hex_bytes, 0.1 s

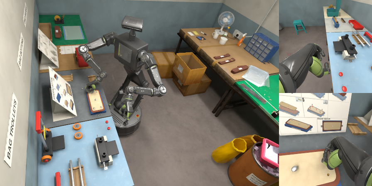R -298 1288 1240, -6 88 -47, -99 0 12, 0, tips 19 38 105, 19 51 107, 7 44 74, -10 40 66, -21 39 59. L 27 1158 892, -48 82 -32, -57 -1 82, 13, tips 18 -27 106, 17 -67 107, 6 -43 74, -10 -40 66, -21 -39 60. Base. Camera 1332, 10 70 71, 99 -15 0

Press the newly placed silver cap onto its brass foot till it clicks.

7EB7FD81D800800800FF27FD80C802800800800800800800800800800800800800800800800800800800DBA800800800800800800800800800800800800800800800800800800
